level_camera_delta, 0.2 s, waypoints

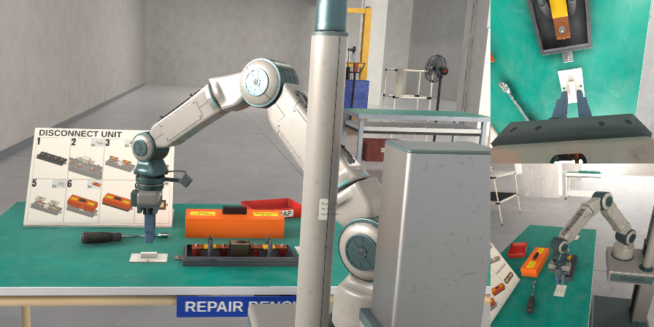R -217 431 1285, 0 100 0, 4 0 -100, 17. Base. Camera 1339, 1 18 98, 100 -4 0

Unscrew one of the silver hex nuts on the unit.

R512477501500544500500 B500500500
